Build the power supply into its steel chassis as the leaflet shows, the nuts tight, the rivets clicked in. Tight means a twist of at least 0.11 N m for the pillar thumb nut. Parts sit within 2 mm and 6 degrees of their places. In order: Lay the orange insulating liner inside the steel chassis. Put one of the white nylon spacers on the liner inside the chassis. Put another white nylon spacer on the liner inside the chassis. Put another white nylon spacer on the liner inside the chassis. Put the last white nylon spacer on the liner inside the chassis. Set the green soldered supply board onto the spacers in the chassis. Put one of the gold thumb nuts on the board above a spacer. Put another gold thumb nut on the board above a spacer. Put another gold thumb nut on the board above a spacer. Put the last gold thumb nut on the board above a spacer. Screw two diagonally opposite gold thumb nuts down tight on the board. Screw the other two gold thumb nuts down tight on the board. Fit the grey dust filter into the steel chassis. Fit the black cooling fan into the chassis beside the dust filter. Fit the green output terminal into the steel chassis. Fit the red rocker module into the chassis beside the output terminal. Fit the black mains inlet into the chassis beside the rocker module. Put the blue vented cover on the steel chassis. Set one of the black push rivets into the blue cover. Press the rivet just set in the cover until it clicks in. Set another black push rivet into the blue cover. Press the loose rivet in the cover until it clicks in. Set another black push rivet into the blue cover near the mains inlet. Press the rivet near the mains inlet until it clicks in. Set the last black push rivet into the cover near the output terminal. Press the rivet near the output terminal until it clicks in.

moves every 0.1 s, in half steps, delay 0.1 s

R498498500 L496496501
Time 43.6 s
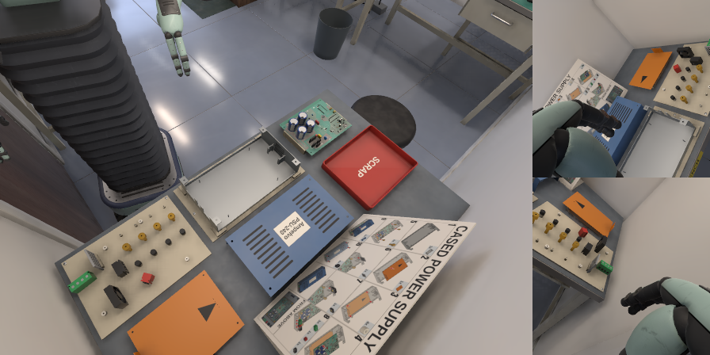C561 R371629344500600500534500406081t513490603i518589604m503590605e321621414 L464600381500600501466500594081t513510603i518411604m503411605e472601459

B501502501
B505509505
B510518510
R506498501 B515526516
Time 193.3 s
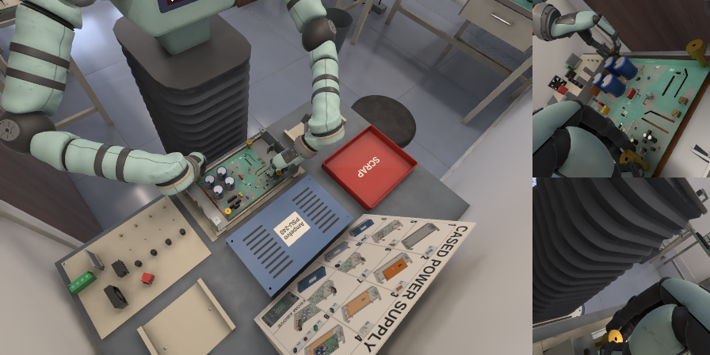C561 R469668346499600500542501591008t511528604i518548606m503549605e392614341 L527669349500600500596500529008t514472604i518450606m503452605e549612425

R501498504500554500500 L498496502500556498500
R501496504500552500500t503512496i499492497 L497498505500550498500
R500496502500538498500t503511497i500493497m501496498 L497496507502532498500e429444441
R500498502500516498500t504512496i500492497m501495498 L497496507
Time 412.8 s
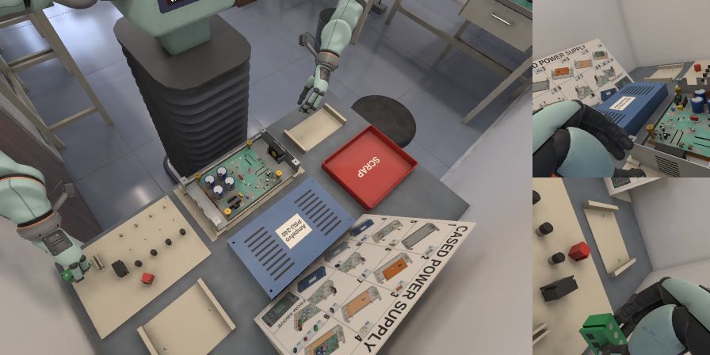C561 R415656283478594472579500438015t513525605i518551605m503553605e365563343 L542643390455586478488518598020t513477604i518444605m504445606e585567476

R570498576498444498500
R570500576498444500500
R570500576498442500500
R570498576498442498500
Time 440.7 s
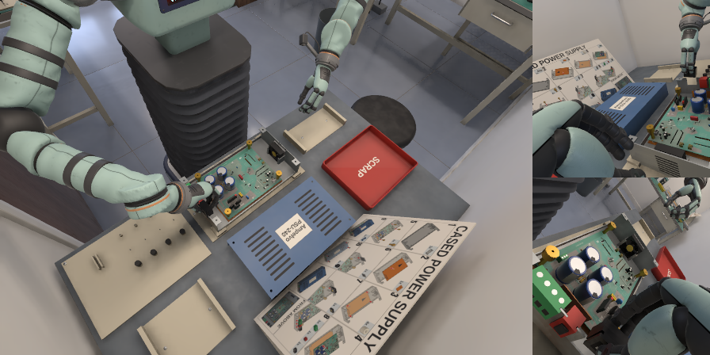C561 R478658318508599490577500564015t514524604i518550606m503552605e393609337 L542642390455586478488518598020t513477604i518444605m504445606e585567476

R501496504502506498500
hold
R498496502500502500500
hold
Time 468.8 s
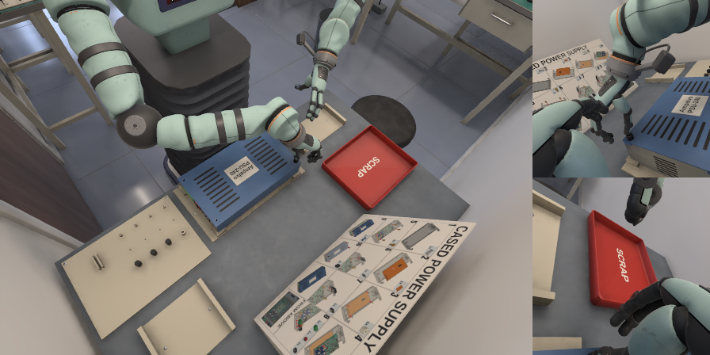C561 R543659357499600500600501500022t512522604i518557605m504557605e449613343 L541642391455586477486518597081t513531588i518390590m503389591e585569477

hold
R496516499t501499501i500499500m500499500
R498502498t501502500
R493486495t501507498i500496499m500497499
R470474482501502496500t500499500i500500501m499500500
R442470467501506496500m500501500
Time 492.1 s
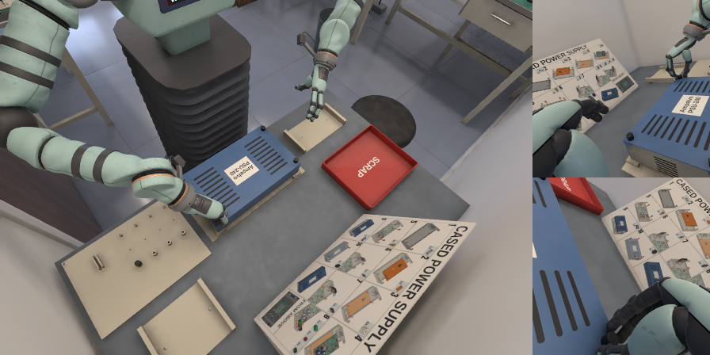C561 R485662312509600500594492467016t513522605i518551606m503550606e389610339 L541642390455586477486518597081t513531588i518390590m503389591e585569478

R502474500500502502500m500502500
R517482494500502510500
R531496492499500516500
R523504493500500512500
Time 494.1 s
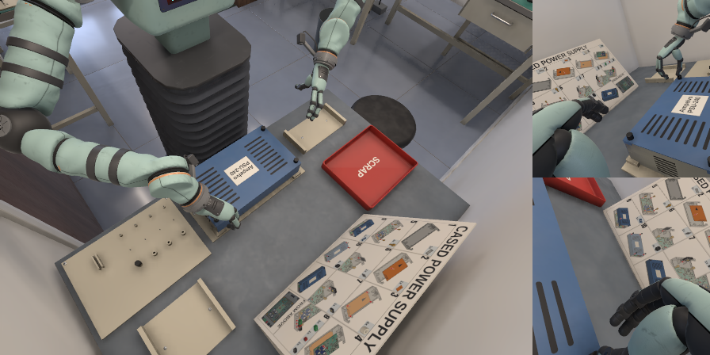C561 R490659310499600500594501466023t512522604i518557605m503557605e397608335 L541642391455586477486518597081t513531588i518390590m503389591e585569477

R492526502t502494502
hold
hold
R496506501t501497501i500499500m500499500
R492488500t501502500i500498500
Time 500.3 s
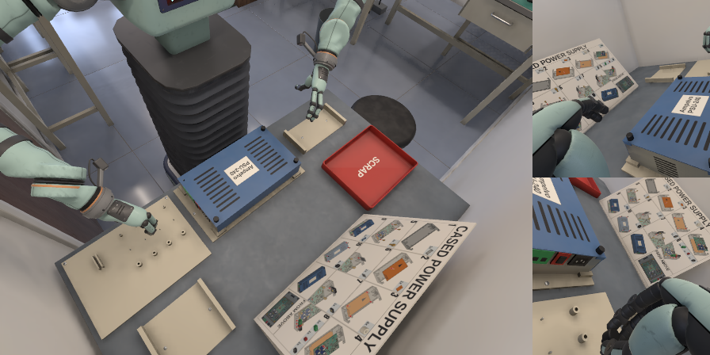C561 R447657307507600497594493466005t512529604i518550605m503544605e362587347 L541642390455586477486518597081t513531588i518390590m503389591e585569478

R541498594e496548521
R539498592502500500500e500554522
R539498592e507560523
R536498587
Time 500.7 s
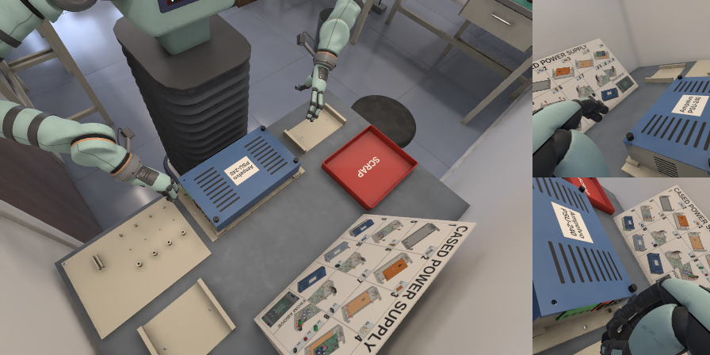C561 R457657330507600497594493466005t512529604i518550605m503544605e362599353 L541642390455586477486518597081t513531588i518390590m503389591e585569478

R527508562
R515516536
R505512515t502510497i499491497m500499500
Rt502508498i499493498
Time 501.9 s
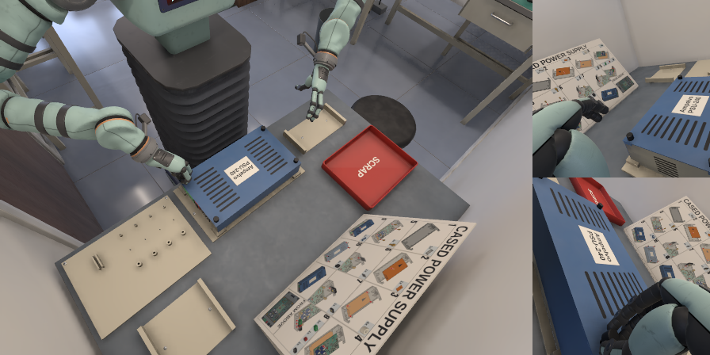C561 R461661339509600497594490466006t513529605i517550605m503544605e363608358 L541642390455586477486518597081t513531588i518390590m503389591e585569478

hold
hold
hold
Rt500505499i500496499m500499500
R498498502t499500500i500500501m500500501
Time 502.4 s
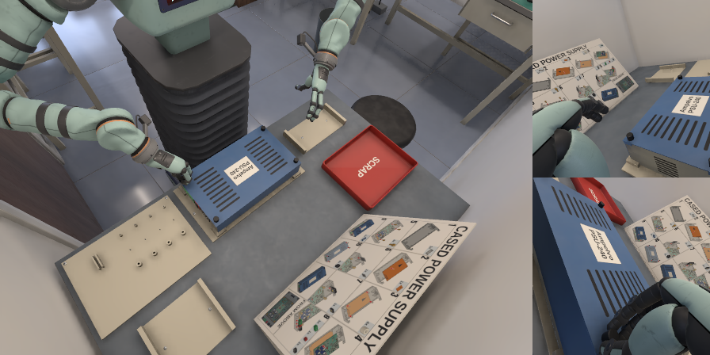C561 R461661340509600497594491466006t513529605i517550605m503544605e363608358 L541642390455586477486518597081t513531588i518390590m503389591e585569478

Rt500499500i500501500m500501500
R498498500500498500500t500498500i500501500m500502500
Rt500497500i500502499m500503499
R500498502500498500500t500497500i500503500m500504500
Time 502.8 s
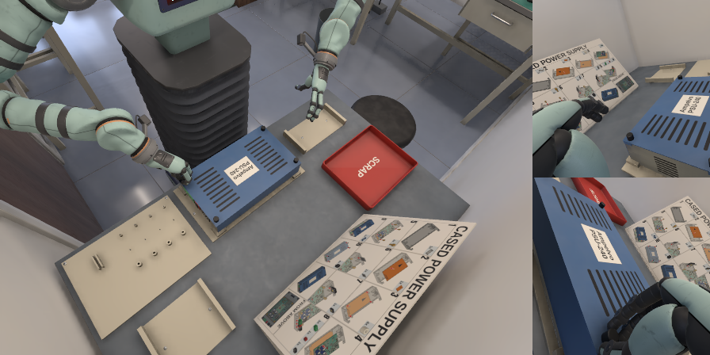C561 R461662339509600497594491467009t513527605i517552606m503546605e363608358 L541642390455586477486518597081t513531588i518390590m503389591e585569478

Rt500492500i500507500m500511500
R498496500t500491500i500505500
R498486500500502500500i500503500
R502474502t500498500
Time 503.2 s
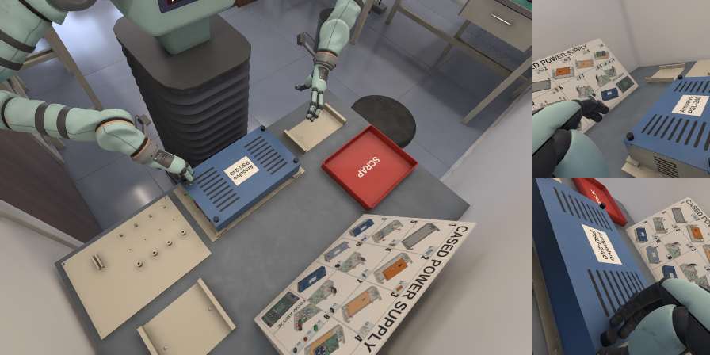C561 R461661339509600498594491467024t512520605i517557606m503555605e363607358 L541643390455586477486518597081t513531588i518390590m503389591e585569478

R520480496502502510500t500502500
R537494491504502518500
R529502492503500514500 L500498500
R510508498
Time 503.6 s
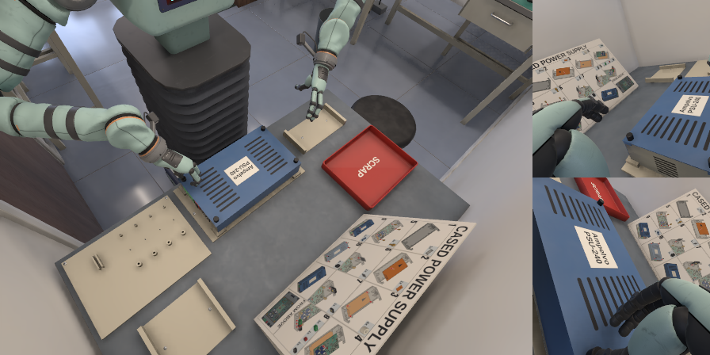C561 R466659338501600499594499466024t512520605i517557606m503557605e369609352 L541643390455586477486518597081t513531588i518390590m503389591e585569478

R498512502t500501500
R495516503
R494518501t501501500
R496520501
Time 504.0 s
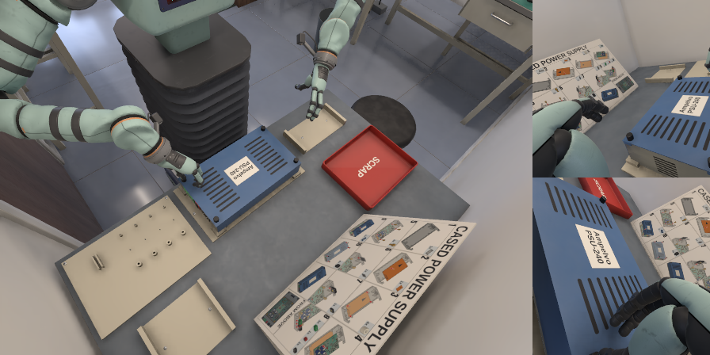C561 R466659338500600499594500466022t511523604i517557606m503557605e371610351 L541642391455586477486518597081t513531588i518390590m503389591e585569477

R496520499t502499501
Rt503498502
hold
Rt503497502
R498516498t502498501i500499500
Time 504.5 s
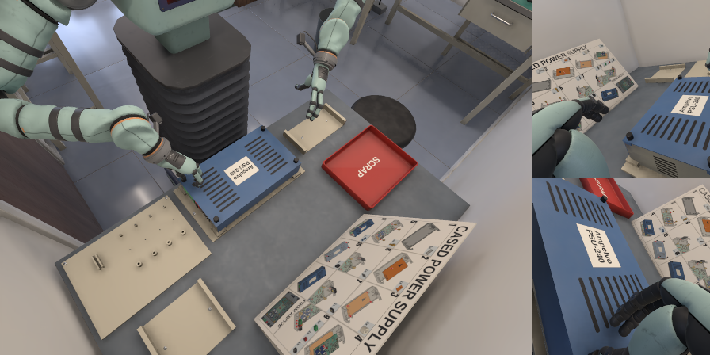C561 R466659338499600500594501466021t511523604i517557606m503557605e371609351 L541642391455586477486518597081t513531588i518390590m503389591e585569477

R498504498
R500484498t503498501
R500448500t503497501
R495420497503500495500t500499500
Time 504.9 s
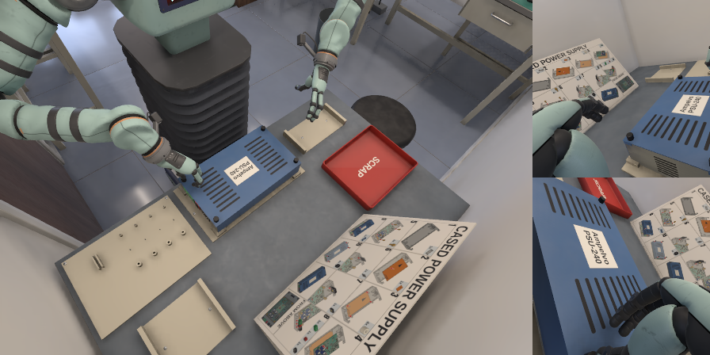C561 R466657337499600500594501466022t513522605i517557606m503557605e371609350 L541643390455586478486518597081t513531588i518390590m503389591e585569477

R479426476514496489500t499500500e468424484
R461446451529492480500e454410497
R450470426539492472500t499501500e457434511
R447490409540494465500e478504523
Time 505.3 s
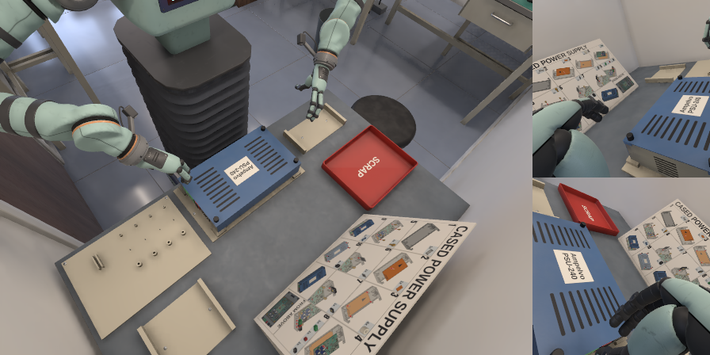C561 R459643328512597519595494470023t513521605i517557606m503557605e363590348 L541642391455586477486518597081t513531588i518390590m503389591e585569478

R452496416536496468500e497552525
R461498439531496473500e513554512
R477500468517496484500
R493498493505498495500
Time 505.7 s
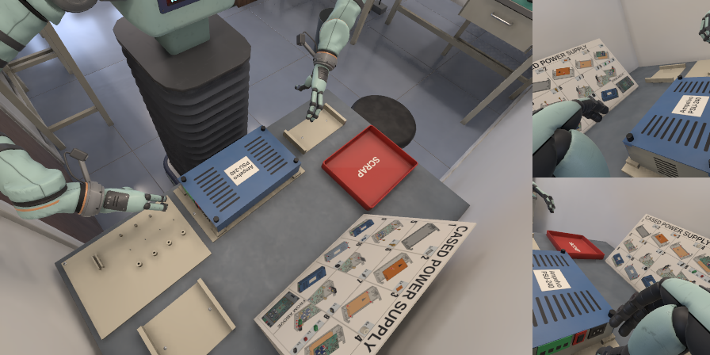C561 R452643315529587540594482470022t513522605i517557606m503557605e363598351 L541642390455586478486518597081t513531588i518390590m503389591e585569477

R501496504
hold
hold
hold
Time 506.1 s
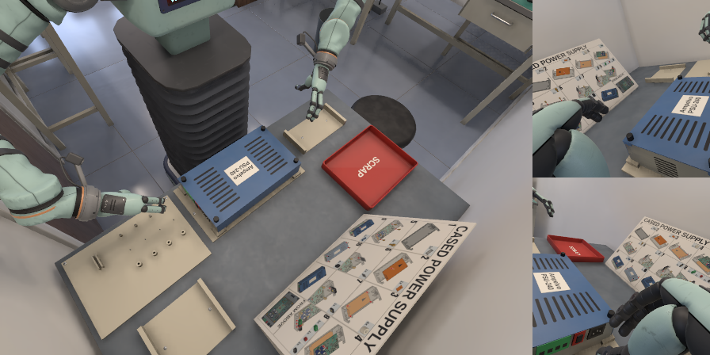C561 R451642315530586540594482470022t513522605i517557606m503557605e364599351 L541642390455586477486518597081t513531588i518390590m503389591e585569477

hold
hold
hold
hold
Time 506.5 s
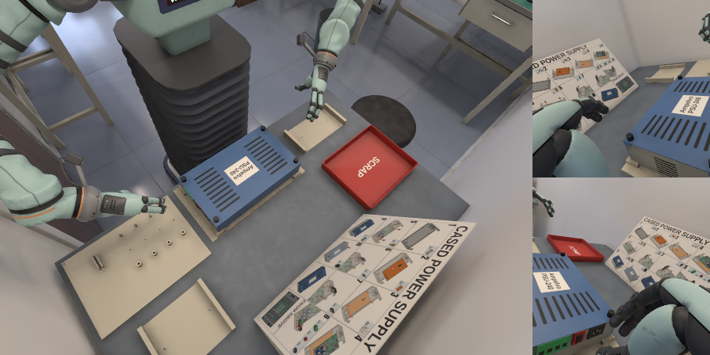C561 R451643314530586541594482470022t513522605i517557606m503557605e364599351 L541642390455586478486518597081t513531588i518390590m503389591e585569477

hold
hold
hold
hold
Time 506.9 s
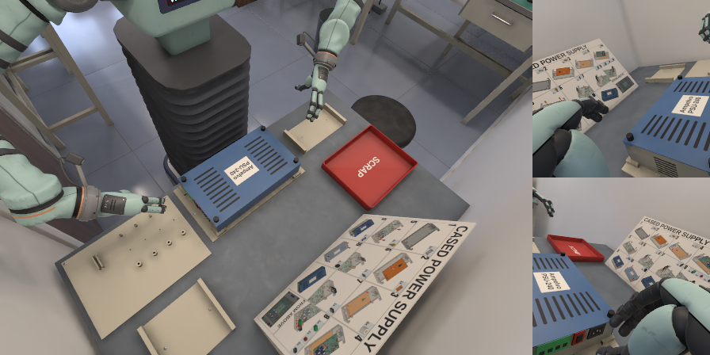C561 R451643314530586541594482470022t513522605i517557606m503557605e364599351 L541642390455586477486518597081t513531588i518390590m503389591e585569477

done
